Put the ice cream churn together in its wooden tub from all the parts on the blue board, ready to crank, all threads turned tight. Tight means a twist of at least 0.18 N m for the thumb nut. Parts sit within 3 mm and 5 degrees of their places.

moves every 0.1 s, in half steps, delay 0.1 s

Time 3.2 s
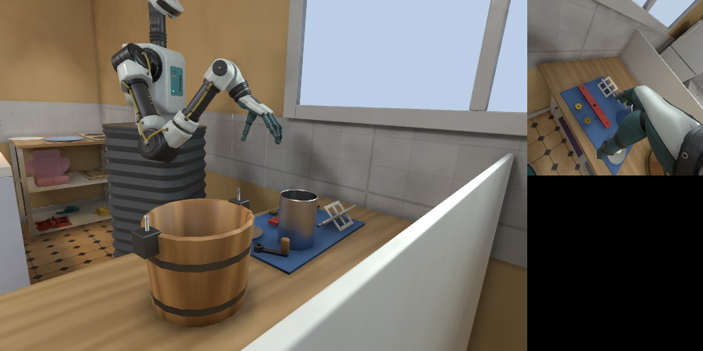C514 R501524483503600504596498473096t515488623i521606624m504606625r487607622l472604602e422532474

R520494524515494487500
R523490528517494486500
R525486531521494483500
R525484536524494482500
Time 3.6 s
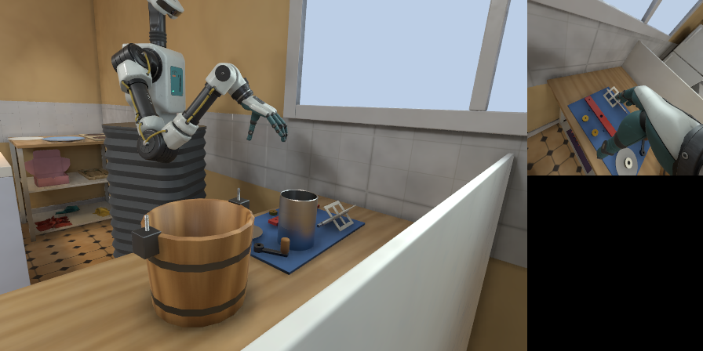C514 R506523487512598515597491477096t515488623i521606624m504606625r487607622l472604602e421533474

R527482537527496479500
R527476537531496479500
R527470537537496477500
R527464537541496477500
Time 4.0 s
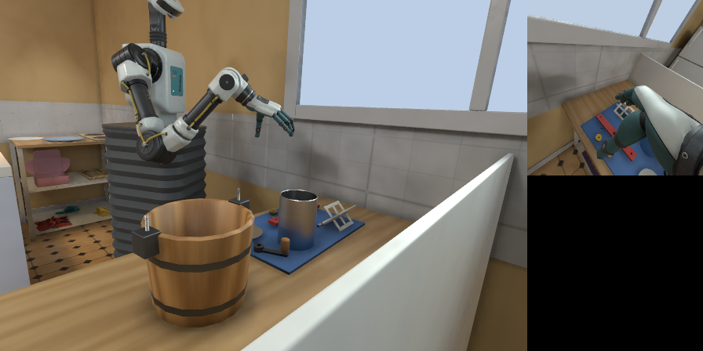C514 R512519495525590535596482478096t515488623i521606624m504606625r487607622l472604602e420534475

R526460534544498476500
R527454528548502476500
R524448520555504477500
R524440511559506476500
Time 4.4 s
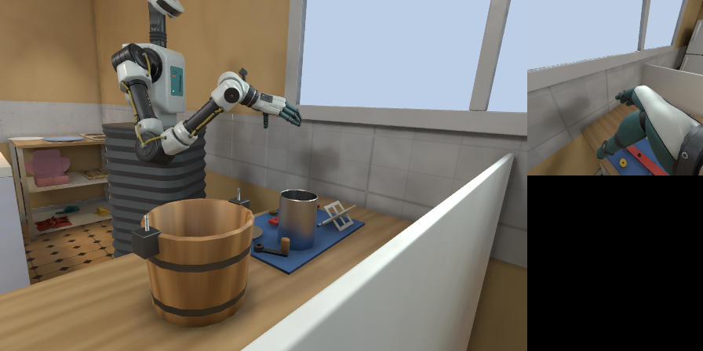C514 R519510502538570561592474471096t515488623i521606624m504606625r487607622l472604602e418535476

R522436499564508476500
R520434485565510477500
R519436467569514479500
R517440448573516480500
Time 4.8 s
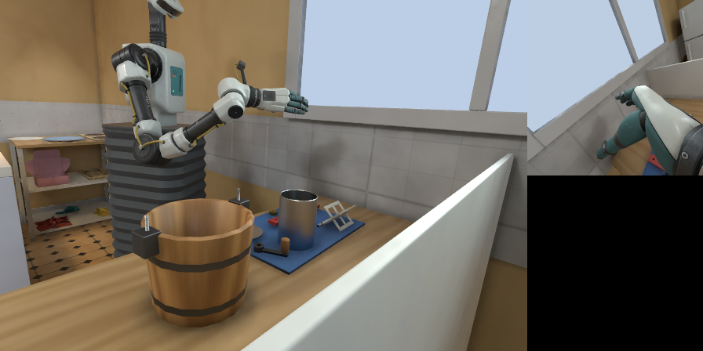C514 R524496501551530581586476455096t515488623i521606624m504606625r487607622l472604602e416536477

R516448430576520482500
R514456412580524484500
R511470393582526484500
R504482375585528486500
